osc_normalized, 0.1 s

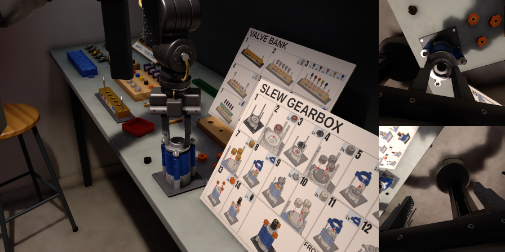R 366 -19 444, 0 0 -100, -25 -97 0, 110. L 422 364 117, 0 0 -100, 99 -15 0, 36. Camera 385 -447 567, 7 89 -46, 100 -9 -1

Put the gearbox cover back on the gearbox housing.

[0.000, 0.000, 0.000, 0.000, 0.000, 0.000, -1.00, -0.001, -0.001, -0.014, 0.000, 0.000, 0.000, 0.42]
